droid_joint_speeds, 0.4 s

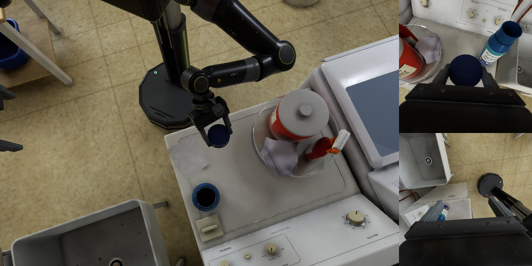R joints 117 -8 8 26 -116 -99, 607 90 543, -1 -1 -100, -73 -68 1, 110. L joints -5 62 139 22 -109 85, 376 487 256, 37 56 -74, 84 -55 0, 71. Torso joints 916. Camera 565 524 1049, -21 -12 -97, -44 90 -2

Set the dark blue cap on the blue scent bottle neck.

[0.00, -0.01, -0.01, -0.01, 0.00, -0.74, 0.00, 0.65, -0.16, -0.46, -0.01, -0.02, -0.60, 0.45, 0.002]
